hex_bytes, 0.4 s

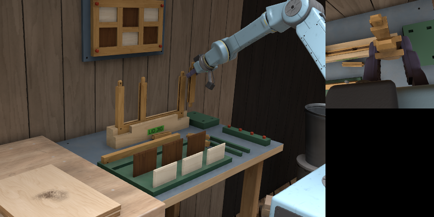R 125 290 1518, -57 60 57, 71 0 71, 25. Base. Camera 511, 1 28 96, 100 -5 0

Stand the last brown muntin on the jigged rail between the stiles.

89D398810800800800FFB800800800
